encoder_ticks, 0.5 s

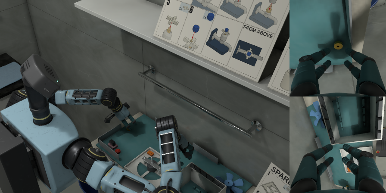R joints 49 75 -44 128 -110 91 60, 448 -306 179, 33 -6 -94, -91 22 -34, 23, tips 19 -19 131, 19 20 131, -19 19 131, -19 -19 131. L joints 48 38 -62 104 42 -78 -48, 533 119 51, 41 -11 -91, 26 97 -1, 34, tips 19 25 131, 19 -25 131, -19 -25 131, -19 25 131. Torso joints 684. Camera -334 -983 1264, 53 60 -60, 72 -69 -5
2610,2901,1552,3499,791,3078,2729,23,19,-19,131,19,20,131,-19,19,131,-19,-19,131,2598,2479,1344,3235,2531,1162,1505,34,19,25,131,19,-25,131,-19,-25,131,-19,25,131,684

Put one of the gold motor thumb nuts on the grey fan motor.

2610,2901,1552,3499,791,3078,2729,23,19,-20,132,19,21,132,-19,19,131,-19,-19,131,2588,2465,1330,3203,2510,1185,1499,34,19,25,131,19,-25,131,-19,-25,131,-19,25,131,684
